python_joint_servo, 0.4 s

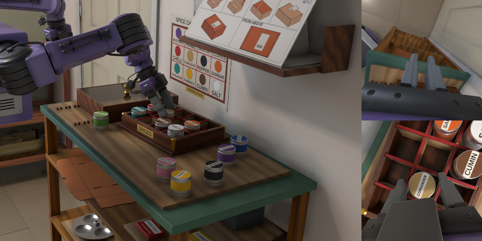R joints 110 18 56 87 -66 -100 155, 589 -162 924, 29 -47 -84, -85 -53 0, 63. L joints 155 74 28 113 -56 -95 -26, 479 395 1004, 19 7 -98, 98 8 20, 18. Torso joints 727. Base. Camera -349 -1414 1466, 59 73 -35, 79 -61 5
right.servo_j([1.927, 0.317, 0.983, 1.513, -1.153, -1.740, 2.701])
right.gripper.move(0.063)
left.servo_j([2.713, 1.285, 0.493, 1.966, -0.976, -1.654, -0.446])
left.gripper.move(0.018)
torso.move(0.727)
base.move(0.000, 0.000, 0.000)

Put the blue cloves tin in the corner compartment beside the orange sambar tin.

right.servo_j([2.003, 0.413, 1.002, 1.589, -1.180, -1.773, 2.654])
left.servo_j([2.711, 1.284, 0.493, 1.967, -0.979, -1.651, -0.445])
torso.move(0.728)
